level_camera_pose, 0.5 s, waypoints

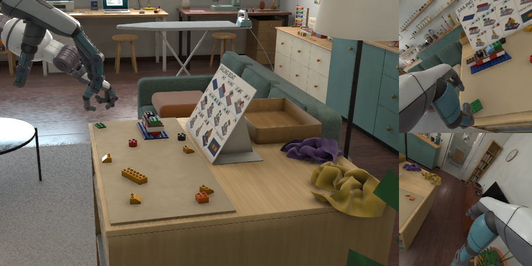R -260 250 953, -1 100 0, 100 1 -1, 119, tips 21 -14 152, 30 130 154, 6 130 155. L -390 656 2032, 1 100 2, -86 2 -51, 22, tips 25 -28 133, 25 -88 136, 9 -54 92. Base. Camera 736, 1 35 94, 100 -2 0
R435563488499600500600501499119t500500500i500500500m500500500 L402664758501600502414502449022t500500500i500500500m500500500 B500500500

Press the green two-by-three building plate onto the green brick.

R435562488500600500600500498119 L398667758500600501415501448023
